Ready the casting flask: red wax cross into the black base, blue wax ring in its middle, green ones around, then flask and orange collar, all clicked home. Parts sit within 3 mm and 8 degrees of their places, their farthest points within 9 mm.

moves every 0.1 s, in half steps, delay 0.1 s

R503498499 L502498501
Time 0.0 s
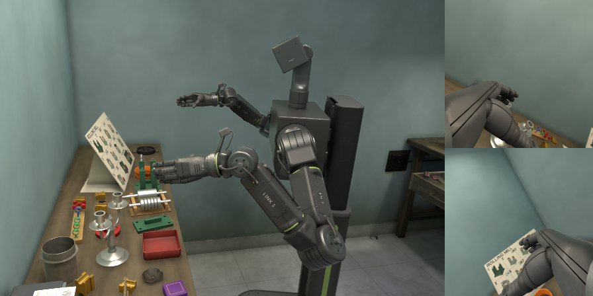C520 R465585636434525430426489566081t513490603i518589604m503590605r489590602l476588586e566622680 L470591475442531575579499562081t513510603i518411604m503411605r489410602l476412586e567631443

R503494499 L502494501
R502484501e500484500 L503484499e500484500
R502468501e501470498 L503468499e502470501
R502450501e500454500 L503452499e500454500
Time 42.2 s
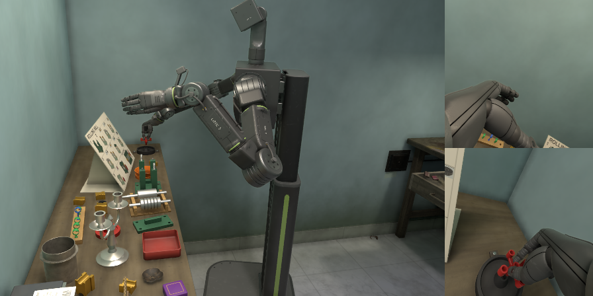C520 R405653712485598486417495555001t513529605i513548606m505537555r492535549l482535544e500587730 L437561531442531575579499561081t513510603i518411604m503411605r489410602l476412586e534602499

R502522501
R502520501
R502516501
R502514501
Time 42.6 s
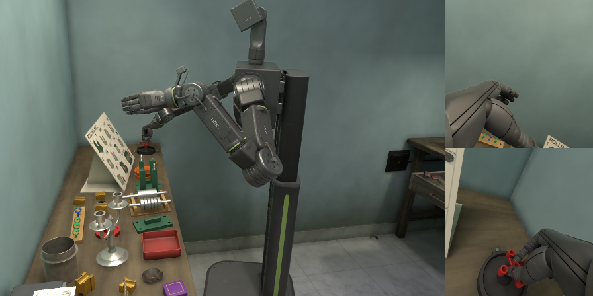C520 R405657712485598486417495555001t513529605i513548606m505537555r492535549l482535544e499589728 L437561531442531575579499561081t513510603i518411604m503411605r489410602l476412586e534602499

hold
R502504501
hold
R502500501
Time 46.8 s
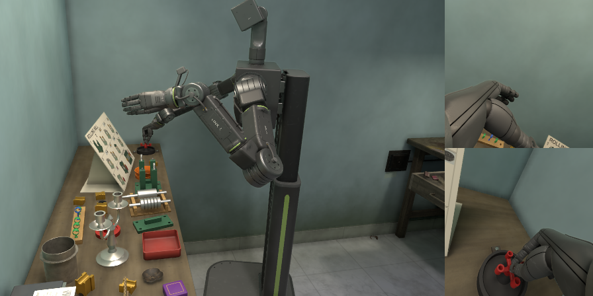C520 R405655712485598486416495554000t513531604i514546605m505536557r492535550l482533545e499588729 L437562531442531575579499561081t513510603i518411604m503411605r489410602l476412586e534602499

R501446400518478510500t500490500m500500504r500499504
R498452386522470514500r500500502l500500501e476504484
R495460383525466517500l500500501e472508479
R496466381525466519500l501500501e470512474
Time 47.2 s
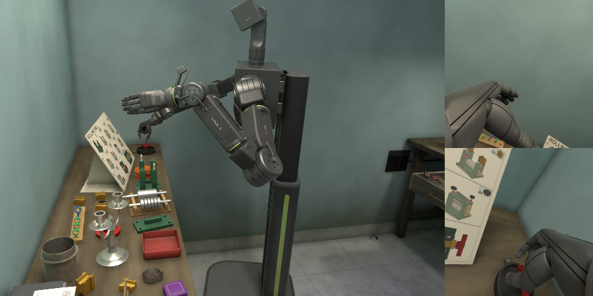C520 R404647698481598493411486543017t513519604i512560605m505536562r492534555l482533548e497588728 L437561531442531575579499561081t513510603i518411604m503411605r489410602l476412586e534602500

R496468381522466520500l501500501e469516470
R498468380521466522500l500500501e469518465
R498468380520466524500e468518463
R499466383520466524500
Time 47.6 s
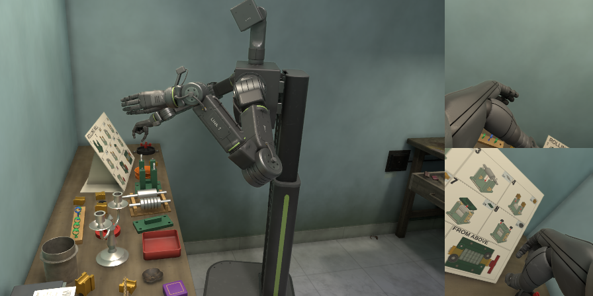C520 R403641677470595503407470521018t513518604i512561605m505536562r492534555l482533549e491590723 L437561531442531575579499561081t513510603i518411604m503411605r489410602l476412586e534602499

R498468386517468522500
R498470395515470521500
R498478417509480515500
R500484444505488509500
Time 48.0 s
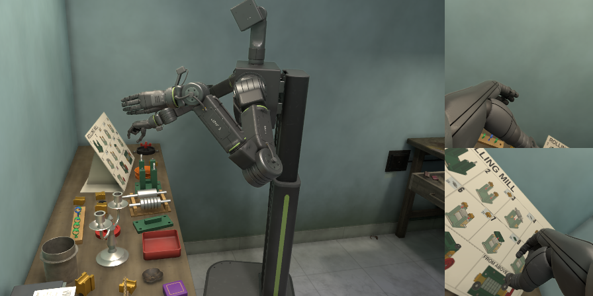C520 R401635657457590507410457498018t513518604i512561605m505536562r492534555l482533550e486594715 L437562531442531575579499561081t513510603i518411604m503411605r489410602l476412586e534602500

R501492472
R502496490499498502500
hold
hold
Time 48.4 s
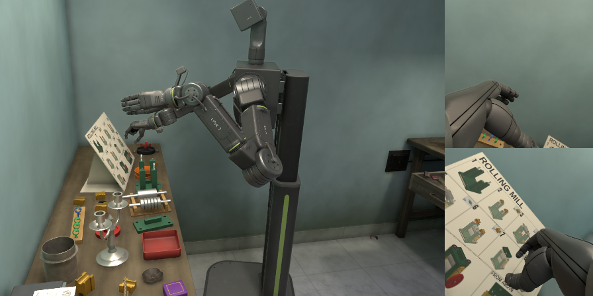C520 R401633649453588506412453492018t513518604i512561605m505536562r492534555l482533550e483595712 L437562531442531575579499561081t513510603i518411604m503411605r489410602l476412586e534602500

hold
B500504501
B500514505
B499528510
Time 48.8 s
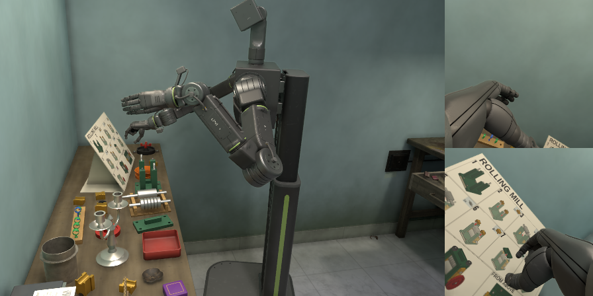C520 R401634647453588505412453492018t513518604i512561605m505536562r492534555l482533550e483595709 L438561529441531575579499562081t513510603i518411604m503411605r489410602l476412586e534602497

B499540515
B498548517
B498549517
B499545516
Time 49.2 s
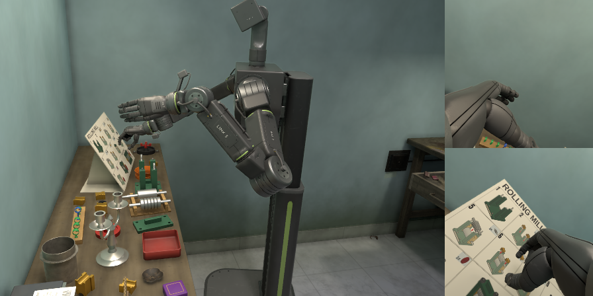C520 R399634623453588504412453488018t513518604i512561605m505536562r492534555l482533550e479595693 L441562506438531572576499565081t513510603i518411604m503411605r489410602l476412586e538602483

B499535513
B499521508
B500509503
B500509502
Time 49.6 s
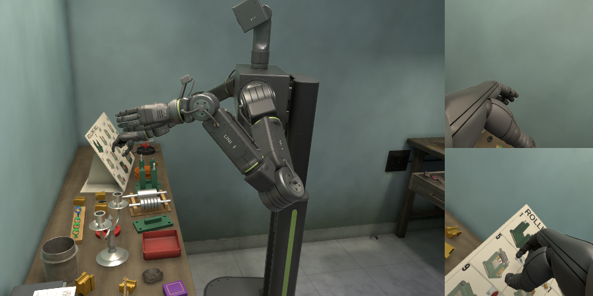C520 R399633604452588503413453486018t513518604i512561605m505536562r492534555l482533550e476595675 L444562489436531570574499567081t513510603i518411604m503411605r489410602l476412586e543601467

B499519504
B499532507
B498543509
B498551511
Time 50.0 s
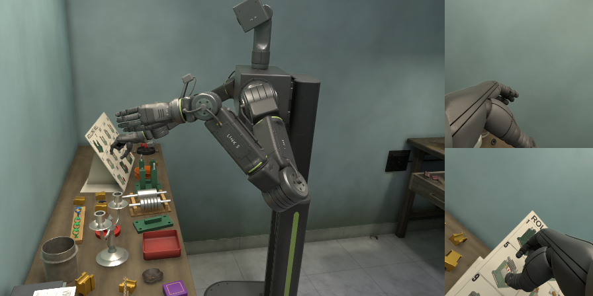C520 R399634595452588501413453485018t513518604i512561605m505536562r492534555l482533550e475595666 L446561481435531569573500569081t513510603i518411604m503411605r489410602l476412586e544602460

B498555512
B498556512
B497554512
B497548511
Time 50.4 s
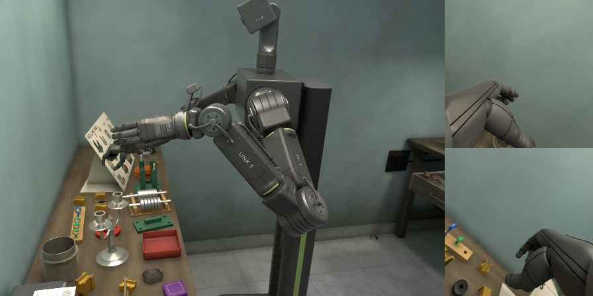C520 R400634561452588500414453481018t513518604i512561605m505536562r492534555l482533550e473595634 L452562448432531567570499571081t513510603i518411604m503411605r489410602l476412586e552602431

B498541509
B499531507
B499519504
B500507502
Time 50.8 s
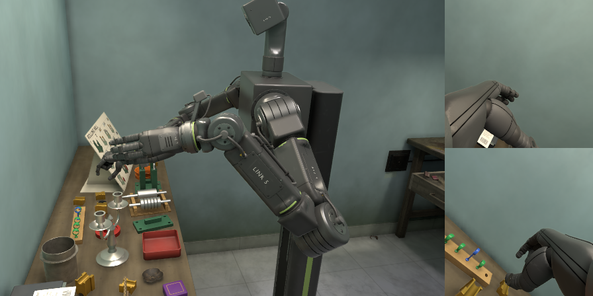C520 R402633544452588499414453479018t513518604i512561605m505536562r492534555l482533550e473595621 L456562432431531565569499573081t513510603i518411604m503411605r489410602l476412586e555601419

hold
hold
hold
hold
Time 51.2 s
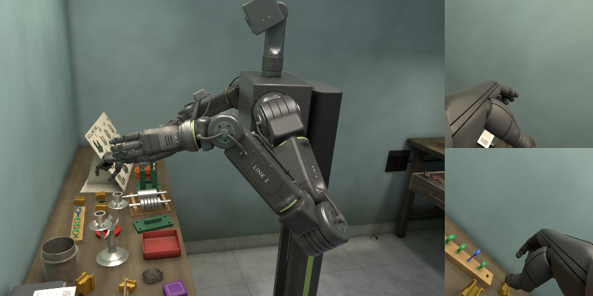C520 R401634545452588498414453479018t513518604i512561605m505536562r492534555l482533550e473595619 L455561434431531565568499573081t513510603i518411604m503411605r489410602l476412586e556601417

hold
hold
hold
R499500502
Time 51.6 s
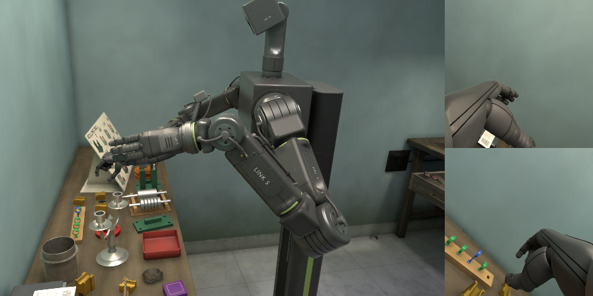C520 R401633543452588499414453479018t513518604i512561605m505536562r492534555l482533550e473595619 L456562432431531565568499573081t513510603i518411604m503411605r489410602l476412586e556602417

R493504495
R484512482501498503500
R464526461501494507500
R446540443502490512500
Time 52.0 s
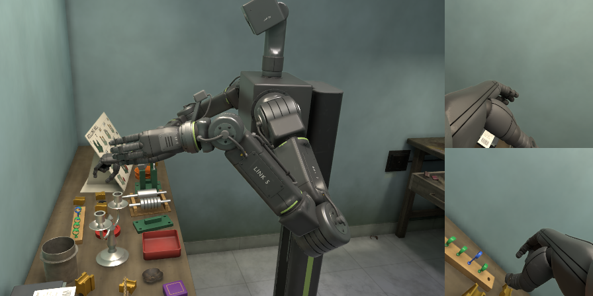C520 R399635542452588498415453478018t513518604i512561605m505536562r492534555l482533550e472596617 L456561433431531565568499573081t513510603i518411604m503411605r489410602l476412586e556602417

R436552434502488512500
R438556437500490511500
R458552456500494506500e490518431
R481544479
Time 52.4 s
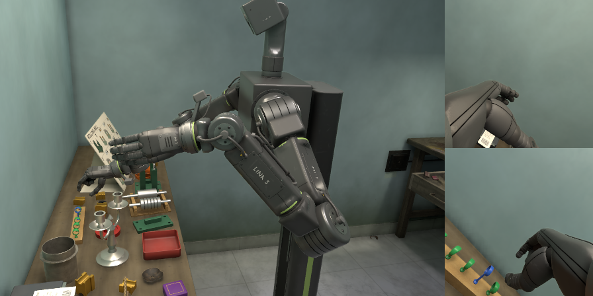C520 R388644530447584496419448473018t513518604i512561605m505536562r492534555l482533550e469600604 L455562432431531565568499573081t513510603i518411604m503411605r489410602l476412586e556602417

R496526494
hold
hold
R501500503
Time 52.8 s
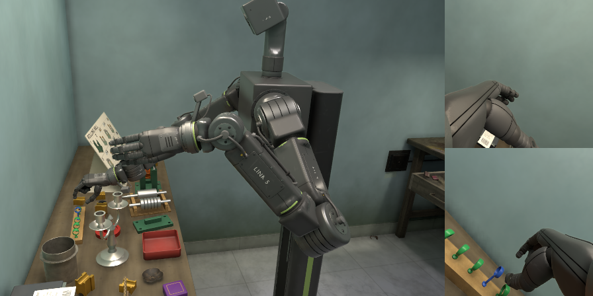C520 R386649529446584496420447472018t513518604i512561605m505536562r492534555l482533550e469602598 L456561433431531565568499573081t513510603i518411604m503411605r489410602l476412586e556602417

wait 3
R502508501500504500500
R503520497502508501500
R496532494502510501500
R490538494502510501500
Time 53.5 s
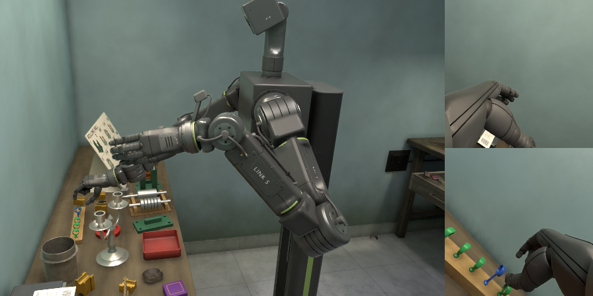C520 R386650528446584497419447474018t513518604i512561605m505536562r492534555l482533550e469603597 L456561432431531565568499573081t513510603i518411604m503411605r489410602l476412586e556602417

R487534495
R490524498
R494510500
hold
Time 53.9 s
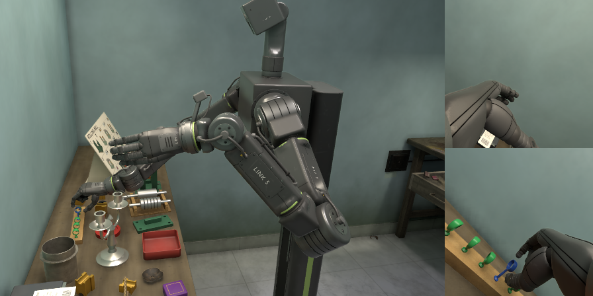C520 R384656527446584500418447477018t513518604i512561605m505536562r492534555l482533550e470606590 L455562432431531565568499573081t513510603i518411604m503411605r489410602l476412586e556602417

hold
hold
Rt500503500i500498500
Rt500505500i500495500
hold
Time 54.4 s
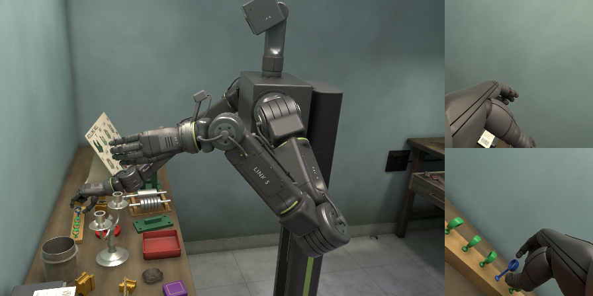C520 R384657527446584500418447477016t513519604i512560605m505536562r492534555l482533550e470606589 L456562432431531565568499573081t513510603i518411604m503411605r489410602l476412586e556602417

Rt500504500i500495500
Rt500504500i500495500
Rt500504500i501495500
Rt500504500i501495500
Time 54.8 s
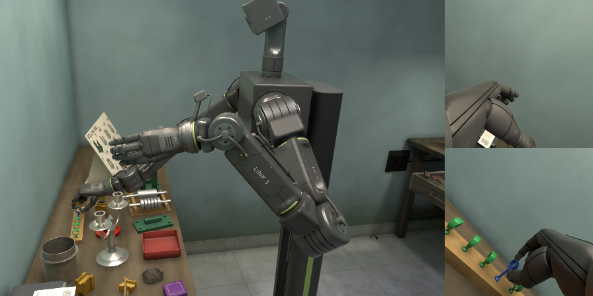C520 R384657527446584500418447477008t513524604i513554605m505536562r492534555l482533550e470606589 L456562432431531565568499573081t513510603i518411604m503411605r489410602l476412586e556602417

Rt500502499i500497499
Rt500504498i500494498m500500498r500500498l501501499
R501500503m500500497l501500498
Rt500506499i501494499r500500497l501500498
Rm500500497l500500498
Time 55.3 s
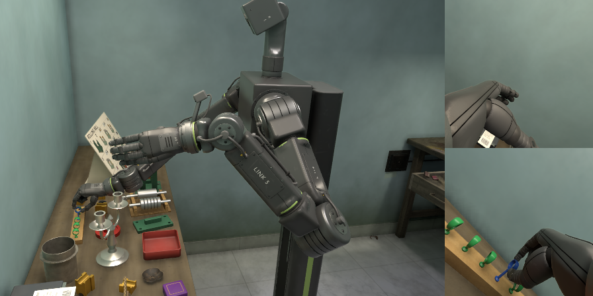C520 R384657527446584500418447477007t513525604i513553605m506536560r492534554l482533548e470606589 L456562432431531565568499573081t513510603i518411604m503411605r489410602l476412586e556602417

Rr500500498
Ri501493498m500500498r500501498l500501499
hold
R501492503
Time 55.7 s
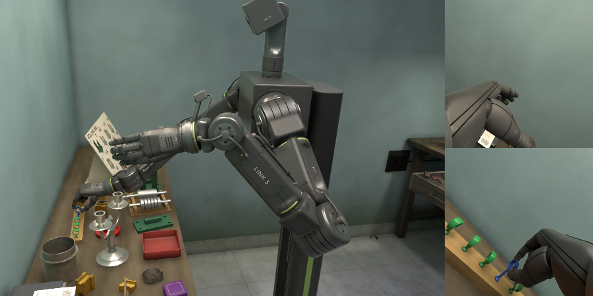C520 R384657527446584500418447477007t513525604i513553606m506537558r492534551l482533547e470606589 L456562432431531565568499573081t513510603i518411604m503411605r489410602l476412586e556602417

R501484503
R501468503
R504454506499502502500
R514440530497504503500e494480550
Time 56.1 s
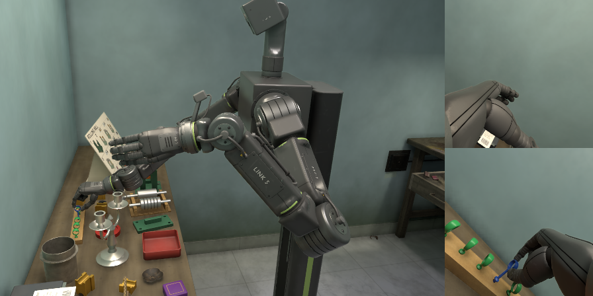C520 R384655527446584500418447477007t513525604i513552605m506536557r492535551l482534546e470605590 L455562432431531565568499573081t513510603i518411604m503411605r489410602l476412586e556602417

R524432556494506504500e502478579
R535436586491508505500e514480601
R541444604491510507500e530486610
R545454614491512507500e541486610
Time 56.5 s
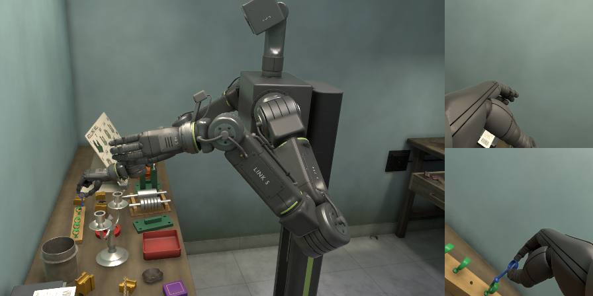C520 R387644535444583500419445481007t513525604i513552605m506536557r492535551l482534546e470602603 L455562432431531565568499573081t513510603i518411604m503411605r489410602l476412586e556602417

R547460620491512507500e548484607
R547462620491512507500e554480603
R547466620491512507500e557474598
R544468612491512507500e556470589
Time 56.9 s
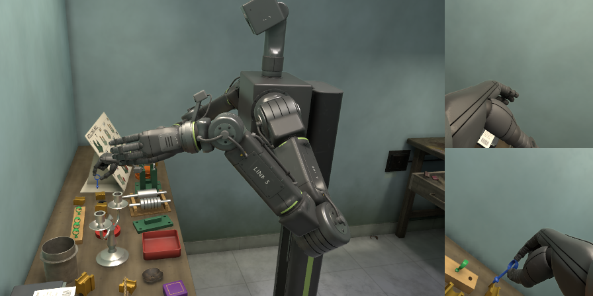C520 R395636555441580499420441490007t513525604i513552605m506536557r492535551l482534546e478599622 L456561432431531565568499573081t513510603i518411604m503411605r489410602l476412586e556602417

R542470602492512508500e554468577
R532476579t502506499i501495499l500500499
R521484554497504503500
R512492529
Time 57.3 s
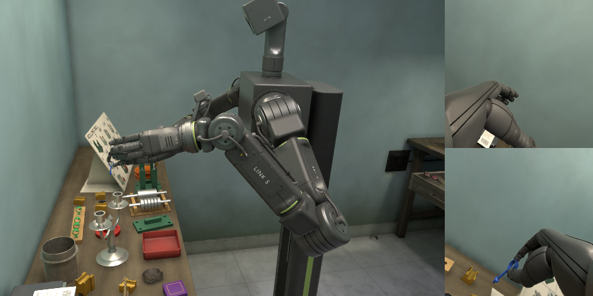C520 R402631573437578499422437498007t513525605i513552606m506536557r492535551l482534546e488593636 L456561433431531565568499573081t513510603i518411604m503411605r489410602l476412586e556602417

hold
hold
hold
hold
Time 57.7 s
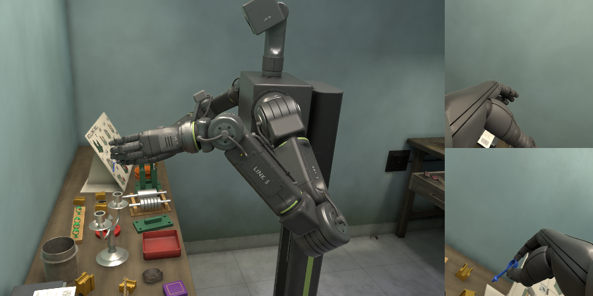C520 R403630576437578499422437499006t514526605i513553606m506536557r492535550l482534545e490592639 L455562433431531565568499573081t513510603i518411604m503411605r489410602l476412586e556602417

B500497499
B500490497
Rt499505498i500493498 B501479494
B501468491
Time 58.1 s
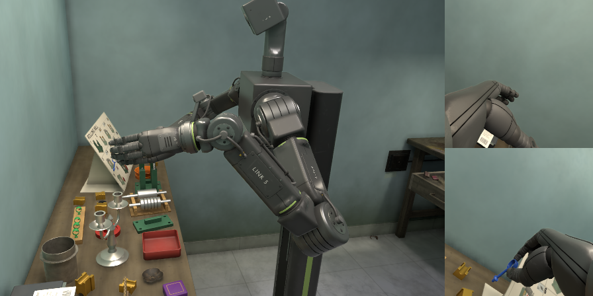C520 R403629581437578500422437499006t514526605i513553606m506536557r492535550l482534545e490592644 L454562436431531566569499572081t513510603i518411604m503411605r489410602l476412586e554602421

B501457488
B501449486
B501443484
B501439483
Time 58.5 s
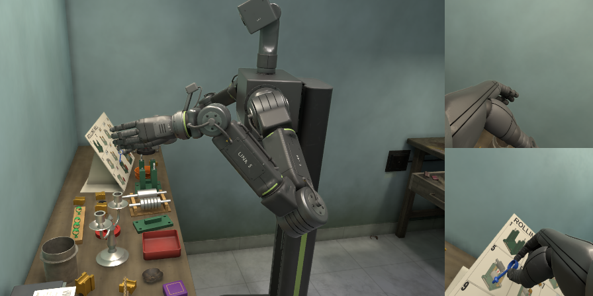C520 R403630605437578501422437502007t513525604i513552606m506536557r492535550l482534545e492592660 L449561459434531568572499570081t513510603i518411604m503411605r489410602l476412586e549601435

B501436482
B501435481
B501436482
B501440483
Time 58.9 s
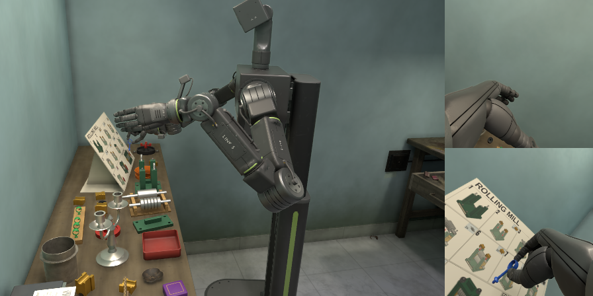C520 R405630640437578505423437507007t513525604i513552606m506536557r492535550l482534545e496592690 L442562492438531572575499566081t513510603i518411604m503411605r489410602l476412586e542602463

B501446485
B501453486
B501461489
B500472492
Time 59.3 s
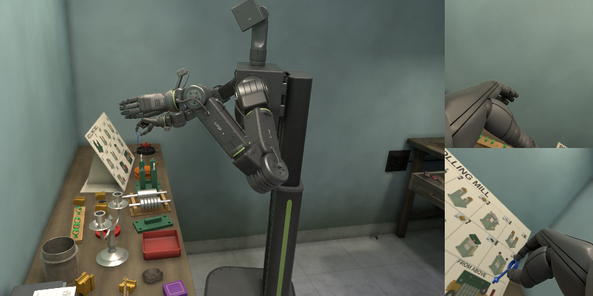C520 R407630670438578507423437510007t513525604i513552606m506536557r492535550l482534545e501592716 L439561520441531574578499562081t513510603i518411604m503411605r489410602l476412586e536602487

B500483495
hold
hold
hold
